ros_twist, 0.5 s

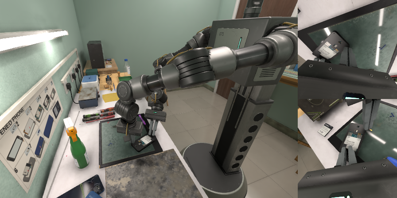R 537 127 30, 33 67 -66, 90 -44 0, 8. L 640 159 30, -5 -17 -98, 93 -36 2, 2. Camera 636 651 521, -14 -87 -48, -99 16 0

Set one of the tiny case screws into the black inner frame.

right_twist: {linear: {x: 0.000, y: 0.000, z: 0.000}, angular: {x: 0.00, y: 0.00, z: 0.00}}
right_gripper: {position: 0.009}
left_twist: {linear: {x: -0.002, y: -0.009, z: 0.014}, angular: {x: 0.00, y: 0.00, z: 0.00}}
left_gripper: {position: 0.005}
